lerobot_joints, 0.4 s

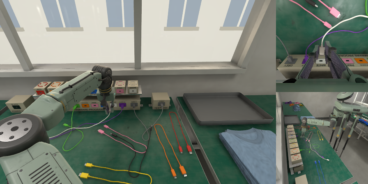R joints -73 103 91 81 -100 -83 -23, 754 320 84, 13 3 -99, -26 97 0, 16. Torso joints 598. Base. Camera 243 22 569, 82 21 -54, 25 -97 0
{"j1.pos": -73.5, "j2.pos": 102.9, "j3.pos": 91.4, "j4.pos": 81.5, "j5.pos": -100.0, "j6.pos": -83.2, "j7.pos": -23.2, "grip.pos": 13, "t1.pos": 598.3, "forward.pos": 0.0, "left.pos": 0.0, "turn_left.pos": 0.0}

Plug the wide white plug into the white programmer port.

{"j1.pos": -67.6, "j2.pos": 100.9, "j3.pos": 93.3, "j4.pos": 73.5, "j5.pos": -98.2, "j6.pos": -82.0, "j7.pos": -21.9, "grip.pos": 0, "t1.pos": 596.9, "forward.pos": 0.0, "left.pos": 0.1, "turn_left.pos": 0.0}
